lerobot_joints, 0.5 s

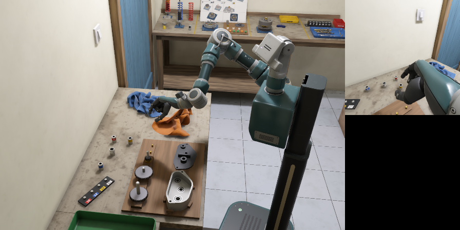R joints 120 3 -113 112 -135 76 -18, 530 183 231, 46 51 -72, 86 -45 24, 22, tips 14 21 124, 16 73 125, 6 44 74, -10 40 67, -21 39 60. Torso joints 600. Base. Camera -101 1266 1128, 36 -73 -58, -90 -44 -1
{"j1.pos": 120.4, "j2.pos": 3.0, "j3.pos": -113.4, "j4.pos": 112.1, "j5.pos": -134.7, "j6.pos": 76.0, "j7.pos": -18.3, "grip.pos": 23, "thumb_x.pos": 14.5, "thumb_y.pos": 21.1, "thumb_z.pos": 124.2, "index_x.pos": 15.6, "index_y.pos": 72.7, "index_z.pos": 125.2, "middle_x.pos": 5.8, "middle_y.pos": 43.6, "middle_z.pos": 74.3, "ring_x.pos": -9.8, "ring_y.pos": 40.2, "ring_z.pos": 66.6, "little_x.pos": -21.4, "little_y.pos": 39.2, "little_z.pos": 60.0, "t1.pos": 600.5, "forward.pos": 0.0, "left.pos": 0.0, "turn_left.pos": 0.0}

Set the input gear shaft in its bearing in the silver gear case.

{"j1.pos": 115.1, "j2.pos": -0.5, "j3.pos": -115.2, "j4.pos": 101.8, "j5.pos": -128.0, "j6.pos": 57.3, "j7.pos": -39.7, "grip.pos": 23, "thumb_x.pos": 14.3, "thumb_y.pos": 21.2, "thumb_z.pos": 124.2, "index_x.pos": 15.5, "index_y.pos": 73.3, "index_z.pos": 124.8, "middle_x.pos": 5.7, "middle_y.pos": 43.7, "middle_z.pos": 74.3, "ring_x.pos": -10.2, "ring_y.pos": 40.7, "ring_z.pos": 65.8, "little_x.pos": -21.2, "little_y.pos": 39.2, "little_z.pos": 60.1, "t1.pos": 600.4, "forward.pos": 0.0, "left.pos": 0.0, "turn_left.pos": 0.0}
